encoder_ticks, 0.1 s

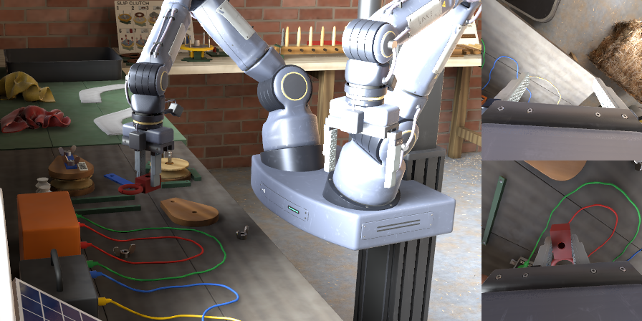R joints 5 39 26 105 -44 55 19, 447 -122 135, 0 0 -100, -47 88 0, 30. L joints 7 -14 -18 114 -24 72 4, 260 401 286, 0 0 -100, -39 92 0, 110. Torso joints 524. Base. Camera 1042 1470 695, -44 -85 -29, -89 45 3
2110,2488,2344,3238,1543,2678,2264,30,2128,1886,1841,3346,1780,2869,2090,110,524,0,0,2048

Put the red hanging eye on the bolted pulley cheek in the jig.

2174,2397,2292,3312,1581,2628,2368,0,2128,1886,1841,3347,1779,2868,2091,110,524,0,0,2048
